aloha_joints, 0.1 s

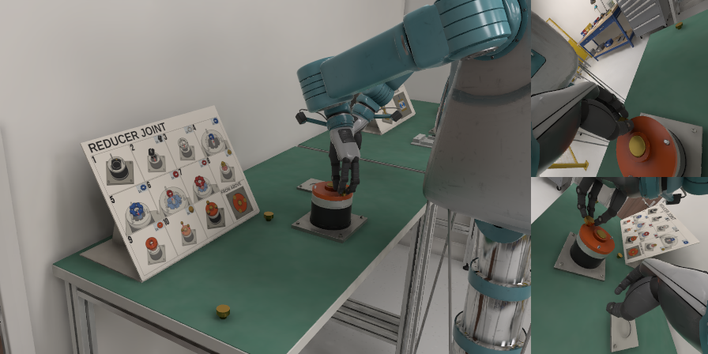R joints 92 14 -145 71 7 19 84, 491 -80 104, 0 0 -100, 25 97 0, 10, tips 16 29 124, 15 65 126, 7 43 74. L joints 65 6 -90 63 88 -106 -143, 369 79 120, 0 1 -100, 92 -40 0, 10, tips 22 -35 124, 24 -57 124, 6 -63 125. Torso joints 469. Base. Camera -363 1022 589, 68 -64 -36, -68 -73 3
[1.134, 0.096, -1.563, 1.098, 1.542, -1.859, -2.490, 0.11, 0.022, -0.035, 0.124, 0.024, -0.057, 0.124, 0.006, -0.063, 0.125, 1.610, 0.241, -2.539, 1.239, 0.129, 0.330, 1.466, 0.11, 0.016, 0.029, 0.124, 0.015, 0.065, 0.126, 0.007, 0.043, 0.074, 0.469, 0.000, 0.000, 0.000]

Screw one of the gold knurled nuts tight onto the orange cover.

[1.138, 0.081, -1.578, 1.107, 1.528, -1.867, -2.534, 0.01, 0.010, -0.048, 0.119, 0.023, -0.054, 0.123, 0.006, -0.054, 0.121, 1.610, 0.245, -2.537, 1.243, 0.128, 0.328, 1.464, 0.11, 0.016, 0.028, 0.124, 0.015, 0.065, 0.125, 0.007, 0.043, 0.074, 0.469, 0.000, 0.000, 0.000]
